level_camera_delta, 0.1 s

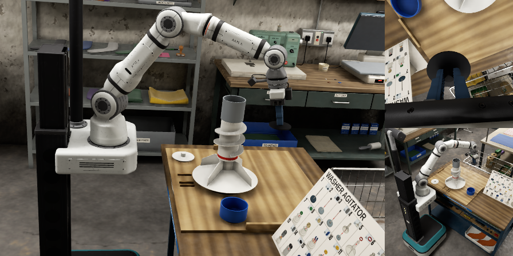R 353 569 1552, 21 98 -5, 24 0 97, 15. Base. Camera 917, 3 37 93, 100 -9 0

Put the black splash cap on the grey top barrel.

R461461538500496501494 B500500500
